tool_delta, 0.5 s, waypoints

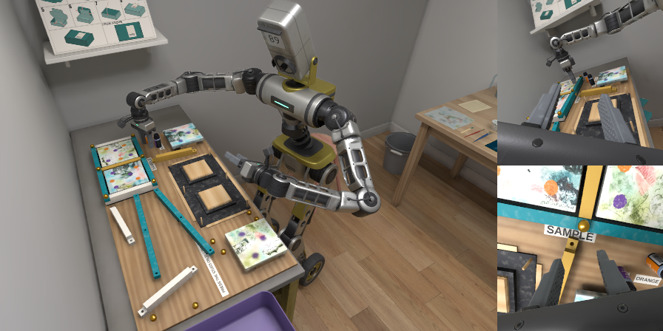R -455 831 1173, 1 100 0, -78 1 62, 44. L -57 693 893, -69 0 72, 59 59 56, 50. Base. Camera 944, -1 63 77, 100 1 0

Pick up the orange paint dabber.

R492514499500500500505 L500500500501500499500 B500500500
